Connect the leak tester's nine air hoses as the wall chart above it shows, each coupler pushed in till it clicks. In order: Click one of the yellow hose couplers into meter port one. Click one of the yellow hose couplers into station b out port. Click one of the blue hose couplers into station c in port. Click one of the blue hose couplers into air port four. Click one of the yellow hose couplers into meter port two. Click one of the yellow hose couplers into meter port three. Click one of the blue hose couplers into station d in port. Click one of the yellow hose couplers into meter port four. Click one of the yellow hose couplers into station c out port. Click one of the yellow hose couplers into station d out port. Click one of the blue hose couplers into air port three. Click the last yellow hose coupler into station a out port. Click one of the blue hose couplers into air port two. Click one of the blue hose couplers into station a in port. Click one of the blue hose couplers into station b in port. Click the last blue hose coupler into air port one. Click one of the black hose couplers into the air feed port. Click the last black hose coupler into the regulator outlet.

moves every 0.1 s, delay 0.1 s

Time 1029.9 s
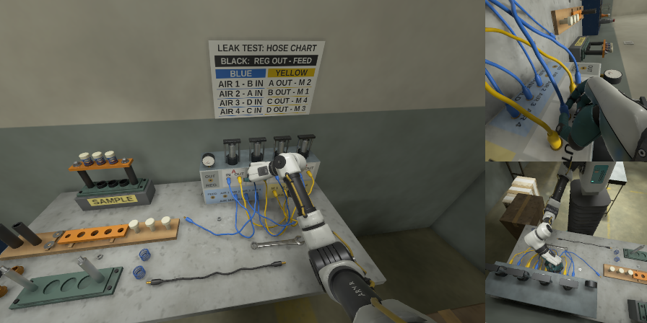C534 R511626402482571568403500474003t520534607i518559610m507545562r490542556l478542551e556615304 E478533

Rt500497500i499504500
Rt500494500i499508499m500500501r500500501l500500501
Rt499492500i499507498m500499505r500500503l501498503
Rt498491500i500504498m500498507r500499504l501497504
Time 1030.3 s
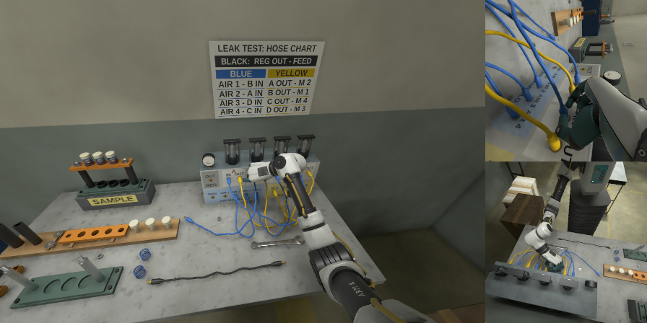C534 R511626402481571568404500474008t520532607i517563610m507545562r490542556l478542551e556615305 E478533

Rt497492500i500500499m500498508r500498507l500499503
Rm500500506r500500504l500500502
Rm500501504r500500503l500500502
Rt500496500r500500502
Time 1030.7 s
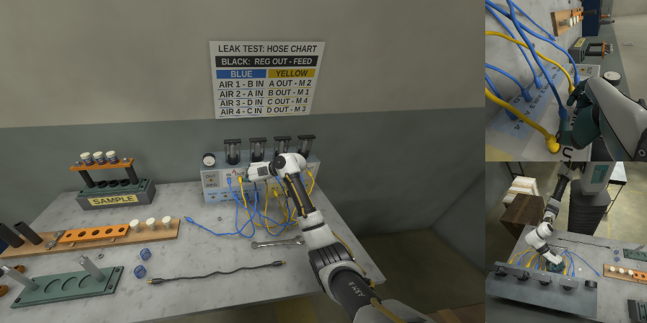C534 R511626402482571568404500474014t516526605i517567608m507543572r490541563l478540555e556616305 E478533

Rt501496500m500500502r500500502l501500502
Rr500500502
Rt502498501l501500502
R501497498r500499501
R501494497t503499501
